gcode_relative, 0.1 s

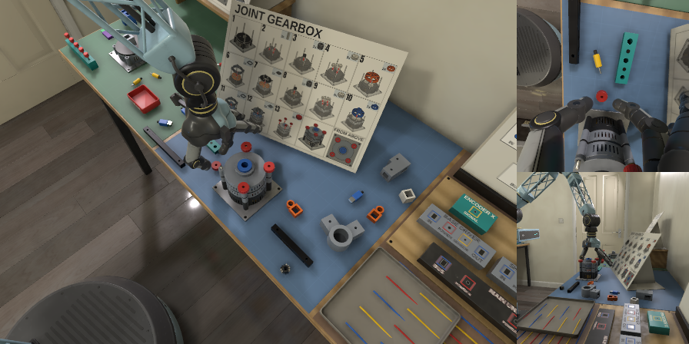R 642 -155 54, 0 0 -100, 99 -12 0, 33, tips 0 -29 176, 30 125 157, 0 27 178, -30 125 157. Camera 333 -525 746, 41 31 -86, 58 -81 -2

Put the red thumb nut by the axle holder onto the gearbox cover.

G91 G1 X0.4 Y-0.1 Z-0.2 A0.0 B0.0 C-0.3 S33.5
